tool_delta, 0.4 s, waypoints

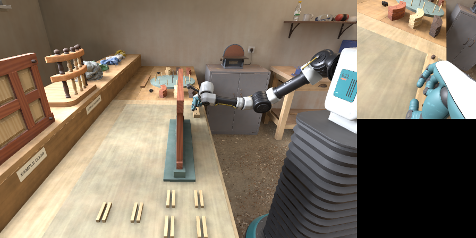R 94 534 1227, -33 94 4, 6 -2 100, 13, tips 17 27 107, 18 67 108, 6 44 74, -9 40 66, -21 39 59. Base. Camera 598, 0 44 90, 100 -1 0

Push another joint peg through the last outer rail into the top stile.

R487533494502467488501t500500500m500500500r500500500l500500500 B500500500
